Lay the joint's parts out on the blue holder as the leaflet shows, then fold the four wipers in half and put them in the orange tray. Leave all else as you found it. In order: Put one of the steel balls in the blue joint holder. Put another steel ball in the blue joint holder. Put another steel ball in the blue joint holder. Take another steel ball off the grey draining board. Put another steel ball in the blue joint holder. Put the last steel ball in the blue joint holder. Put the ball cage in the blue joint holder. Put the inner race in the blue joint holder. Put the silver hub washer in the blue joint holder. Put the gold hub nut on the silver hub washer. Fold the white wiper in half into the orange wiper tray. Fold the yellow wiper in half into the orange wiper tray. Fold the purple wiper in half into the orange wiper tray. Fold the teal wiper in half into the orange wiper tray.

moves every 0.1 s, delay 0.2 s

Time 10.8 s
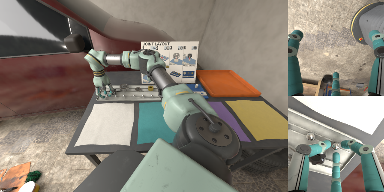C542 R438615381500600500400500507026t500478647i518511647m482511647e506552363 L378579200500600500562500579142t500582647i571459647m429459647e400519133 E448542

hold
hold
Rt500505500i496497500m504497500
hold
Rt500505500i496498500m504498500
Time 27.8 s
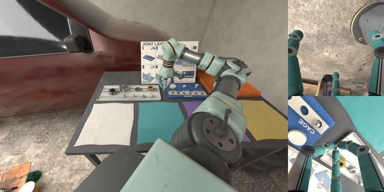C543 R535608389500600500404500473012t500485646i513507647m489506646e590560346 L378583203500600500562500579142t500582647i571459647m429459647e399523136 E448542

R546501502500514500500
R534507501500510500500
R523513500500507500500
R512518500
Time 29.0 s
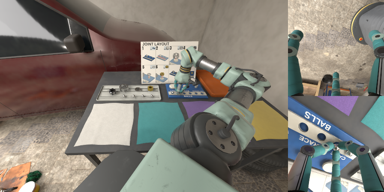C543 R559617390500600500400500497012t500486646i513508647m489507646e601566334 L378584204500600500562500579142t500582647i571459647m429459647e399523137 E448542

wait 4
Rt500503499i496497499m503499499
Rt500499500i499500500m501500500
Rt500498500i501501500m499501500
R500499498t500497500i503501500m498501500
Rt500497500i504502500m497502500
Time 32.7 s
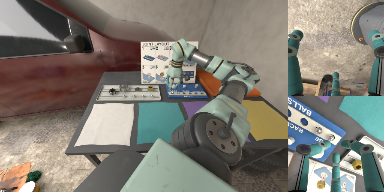C543 R543608389500600500400500497027t500479646i519510647m482511646e594563343 L378584204500600500562500579142t500582647i571459647m429459647e399523137 E448542

R443499495
R444499495
R444498495
R444498495
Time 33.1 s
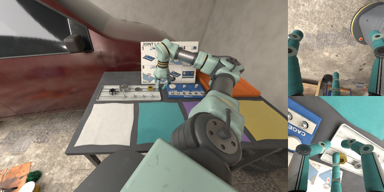C543 R524608388500600500400500497027t500479646i519510647m482511646e583558352 L378584204500600500562500579142t500582647i571459647m429459647e399523136 E448542

R443498495
R443499495
R443499495e452489518
R444499495e450490516
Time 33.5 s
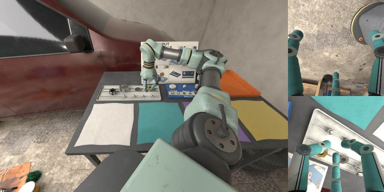C543 R507608387500600500400500497027t500479646i519510647m482511646e569554360 L378584203500600500562500579142t500582647i571459647m429459647e400523136 E448542

R444498495501499500500e447489514
R445498495
R448499495
R455504496
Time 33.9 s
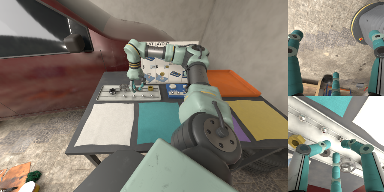C543 R486608385500600500400500497027t500479646i519510647m482511646e553551365 L378584203500600500562500579142t500582647i571459647m429459647e400523136 E448542

R465509497
R479517498
R490522499
R498524500
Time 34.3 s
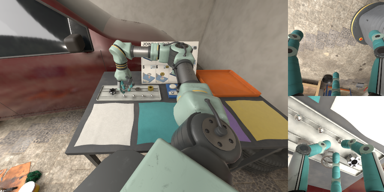C542 R470605382501600500400501496027t500479646i519510647m482511646e537545366 L378579201500600500562500579142t500582647i571459647m429459647e400518133 E448542

R500522500
R501517500
R501512499
R501507499
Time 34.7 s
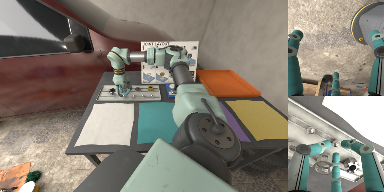C542 R466612381501600500400501496027t500479646i519510647m482511646e535549366 L378579200500600500562500579142t500582647i571459647m429459647e400519133 E448542

hold
hold
hold
Rt500504500i496498500m504498500
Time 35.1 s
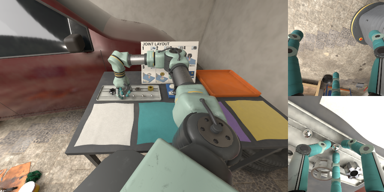C542 R466617381500600501400500496027t500479646i519510647m482511646e535551366 L378579200500600500562500579142t500582647i571459647m429459647e400519133 E448542

hold
Rt500504500i495498500m504498500
Rt500504500i495498500m504498500
Rt500504500i495498500m504498500
Rt500504500i495497500m504497500
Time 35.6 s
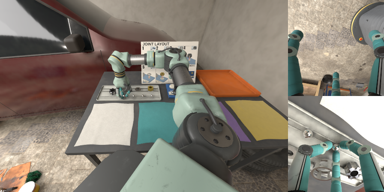C543 R467621384501600501400501497018t500483646i515509647m485509646e536555368 L378584203500600500562500579142t500582647i571459647m429459647e400523136 E448542

Rt500499500i500500499m502499500
Rt500503499i495497497m504497498
Rt500506497i491494495m508495495
Rt500509496i488493494m511494494
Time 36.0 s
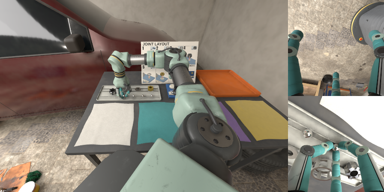C543 R467621384500600500400501497014t500484647i513508648m487507647e536555369 L378584203500600500562500579142t500582647i571459647m429459647e400523136 E448542

hold
Rt500506497i492496496m507497496
hold
hold
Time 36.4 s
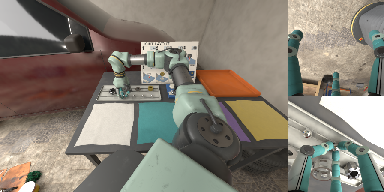C542 R466617381500600500400500496013t500485646i512507647m488507646e535551366 L378579200500600500562500579142t500582647i571459647m429459647e400518133 E448542

hold
hold
R501499500
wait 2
R501492500
R501484500
R501471500
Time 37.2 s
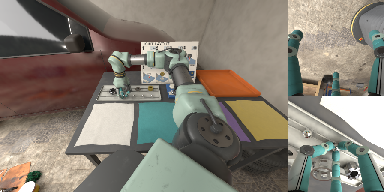C543 R467621384500600500400500497013t500485646i512508647m488507646e536555368 L378584203500600500562500579142t500582647i571459647m429459647e400523136 E448542

R504465500
R517468500
R532477501
R546488502i493494496
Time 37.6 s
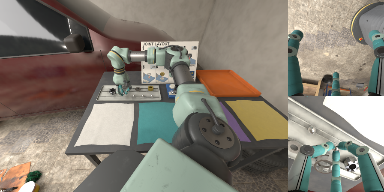C542 R467610382500600501400500496013t500485646i512508647m488507646e535548366 L378579200500600500562500579142t500582647i571459647m429459647e400518133 E448542

R553494502
R557498502
R558499502
R558499502
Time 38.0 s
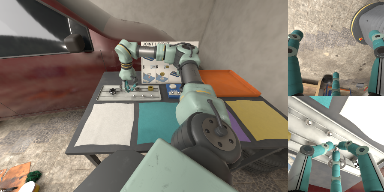C542 R479604382500600501400500496013t500485646i512507647m488507646e547546364 L378579200500600500562500579142t500582647i571459647m429459647e400519133 E448542

R557499502
R557499503
R558499503499501500500
R558499503
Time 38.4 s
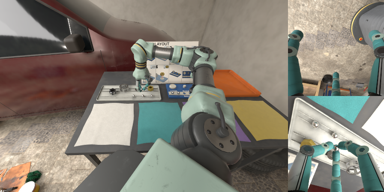C543 R499608386500600501400500497013t500485646i513507647m488507646e565553361 L378584203500600500562500579142t500582647i571459647m429459647e400523136 E448542

R558499502
R557499502500500500500
R557499502
R557499502e532515473
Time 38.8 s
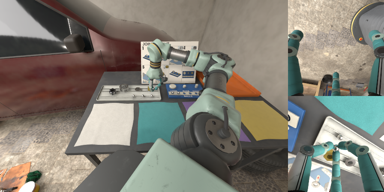C543 R518609387500600500400500497013t500485646i513507647m488507646e580557354 L378584203500600500562500579142t500582647i571459647m429459647e400523136 E448542

R558499502
R557499502
R557499502
R556499502
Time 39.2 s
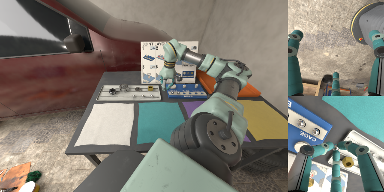C543 R537609388499600500400499497012t500485646i512507646m489507646e591562345 L378584203500600500562500579142t500582647i571459647m429459647e399523136 E448542

R555499502
R550500502i492496496m505496497
R544501501
R532507501e510506486
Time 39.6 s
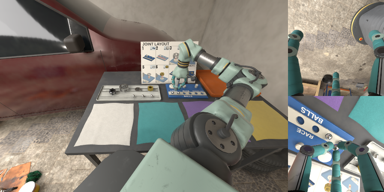C543 R555609389499600500400499497012t500485646i512506646m489507646e600564336 L378584204500600500562500579142t500582647i571459647m429459647e399523137 E448542

R521513500
R510518500
R504519499
R501516499
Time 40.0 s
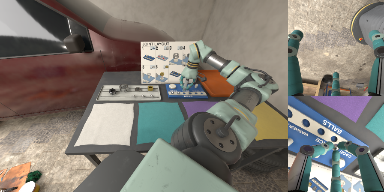C543 R567610390499600500400499497012t500485646i512507646m488507646e604565331 L378584204500600500562500579142t500582647i571459647m429459647e399523137 E448542

R500512499
R500506499
R500502499
hold
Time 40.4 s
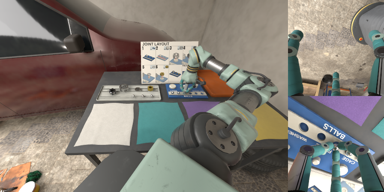C543 R569617390500600500400500497012t500485646i512507646m488507646e604568330 L378584204500600500562500579142t500582647i571459647m429459647e399523137 E448542

Rt500507497i492496496m508495496
Rt500508496i491495495m509494495
hold
hold
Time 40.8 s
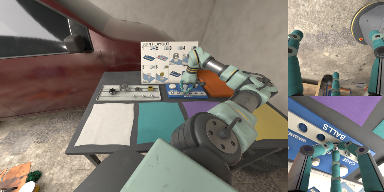C543 R569618390500600500400500497012t500485646i512507646m488507646e604568330 L378584204500600500562500579142t500582647i571459647m429459647e399523137 E448542

hold
Rt500504498i495497498m505497498
Rt500499500i500500501m501500500
Rt500498500i501501500m499501500
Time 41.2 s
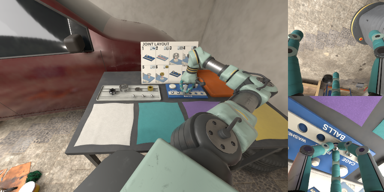C543 R568618390500600500400500497012t500485646i511507646m488506646e604568330 L378584204500600500562500579142t500582647i571459647m429459647e399523137 E448542

Rt500498500i503502500m497502500
Rt500497500i504502500m496502500
Rt500496500i504502500
Ri504502500m497502500
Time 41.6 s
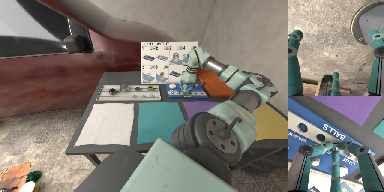C543 R569618390500600500400500497015t500483646i512507646m487507646e604568330 L378584204500600500562500579142t500582647i571459647m429459647e399523137 E448542

Rt500496500m497502500
Ri503502501
Rm498502501
Rt500498501m498501501
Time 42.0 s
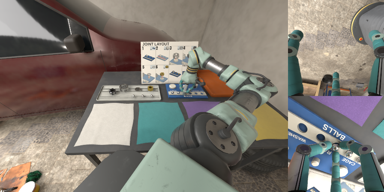C543 R568618390500600500400500497022t500480645i516509645m484509645e604568330 L378584204500600500562500579142t500582647i571459647m429459647e399523137 E448542

Ri501501501m499501501
Rt500502500i497498499m504498499
Rt500506498i492495496m508495496
R501499499i493496497m508496497
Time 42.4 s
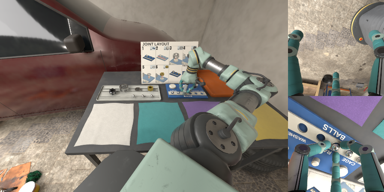C543 R569618390500600500400500497024t500478646i516510646m483510646e604568330 L378584204500600500562500579142t500582647i571459647m429459647e399523137 E448542

R500492499t500498502i505503502m496503502
R500483499i508505504m492505504
R496475499t500496502i508505503
R489472498i504502501m497502501
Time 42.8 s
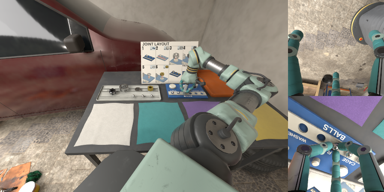C543 R569617390500600500400500497017t500481646i514508645m486508645e604568330 L378584204500600500562500579142t500582647i571459647m429459647e399523137 E448542

R474477497i501500500m499500500
R474486497
R482494498
hold
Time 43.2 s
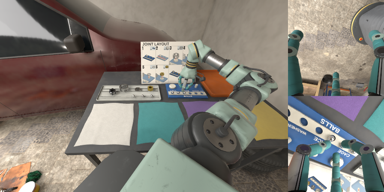C543 R564609389500600500400500497027t500479647i519511647m481511647e603564332 L378584204500600500562500579142t500582647i571459647m429459647e399523137 E448542

hold
R500499499
hold
hold
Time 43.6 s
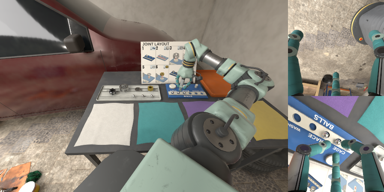C543 R561609389500600500400500497027t500479647i519511647m481511647e602564334 L378584204500600500562500579142t500582647i571459647m429459647e399523137 E448542

Rt500505500i495497500m505497500
hold
Rt500505500
Rt500505500i495497500m505497500
Rt500505500i495497500m505497500
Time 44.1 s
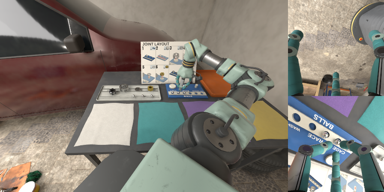C543 R561609389500600500400500497020t500482647i516509647m484509647e601564334 L378584204500600500562500579142t500582647i571459647m429459647e399523137 E448542

Rt500505500i495497500m505497500
Rt500505500i495497500m505497500
Rt500505500i495497500m505497500
Rt500505500i495497499m505497499
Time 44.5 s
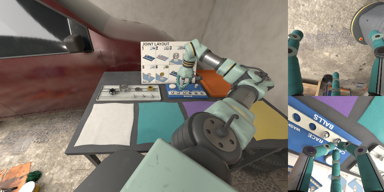C543 R561609389500600500400500497007t500489647i510506647m490506647e601564334 L378584204500600500562500579142t500582647i571459647m429459647e399523137 E448542

Rt500505500i495497499m505498499
Rt500504498i494497497m506497497
Rt500505497i493496496m507496496
Ri493496496
Rt500505498
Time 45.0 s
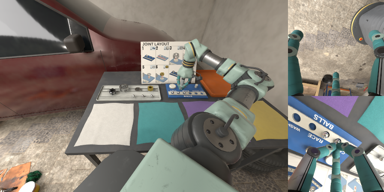C543 R561609389500600500400500497000t500493647i507504648m493504648e601564334 L378584204500600500562500579142t500582647i571459647m429459647e399523137 E448542

Rm507496497
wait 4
R500498498
hold
Rt500504497
hold
Rt500504498
Rm506497496
Ri494497497
R496498499t500502498i496498497m504498497
R488498498t500495499i503502499m497502499
R476498498t500488499i510506499m489506499
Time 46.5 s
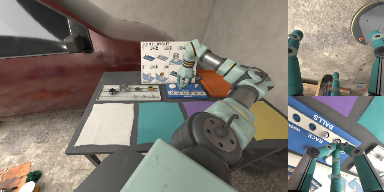C543 R561609389500600500400500497000t500492647i507504647m494504647e602564334 L378584204500600500562500579142t500582647i571459647m429459647e399523137 E448542

R465499497t500487500i512507500m488508500
R455499496m490506500
R448498495
R443498495i502501500
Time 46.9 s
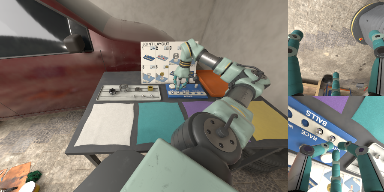C543 R556608389500600500400500497011t500485646i511506646m489506646e599563337 L378584204500600500562500579142t500582647i571459647m429459647e399523137 E448542

R441498495
R441498495
R441498495
R441498495
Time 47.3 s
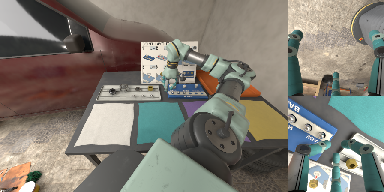C543 R539609388500600500400500497027t500478646i519511647m481511646e591561345 L378584204500600500562500579142t500582647i571459647m429459647e399522137 E448542

R441498495
R441498495
R441498495
R441498495e451487522
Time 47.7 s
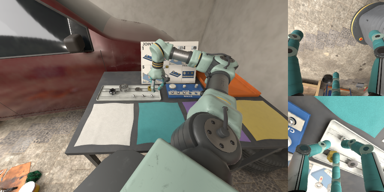C543 R516608386500600500400500497027t500478646i519511647m481511646e578557355 L378584203500600500562500579142t500582647i571459647m429459647e399523136 E448542

R442498495e449487520
R447500495
R455504496
R468512496
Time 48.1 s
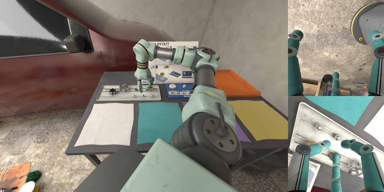C543 R499608385500600500400500497027t500478646i519511647m481511646e563553362 L378584203500600500562500579142t500582647i571459647m429459647e400523136 E448542

R482520498
R493524499
R499524500
R501520499
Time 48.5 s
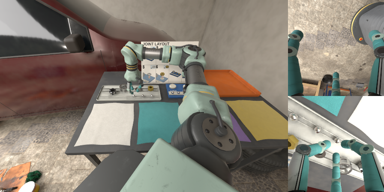C542 R483607382500600500400500497027t500478646i519511647m481511646e551548364 L378579201500600500562500579142t500582647i571459647m429459647e400518133 E448542

R501516499
R500510499
hold
hold
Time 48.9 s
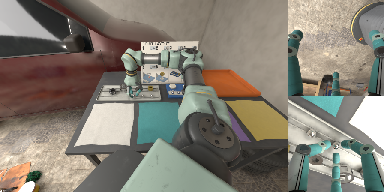C543 R483619384500600500400500497027t500478646i519511647m481511646e551555366 L378583203500600500562500579142t500582647i571459647m429459647e400523136 E448542

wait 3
R501499500
R501500500
hold
hold
Rt500504500i496498500m504498500
hold
Rt500504500i496498500m504497500
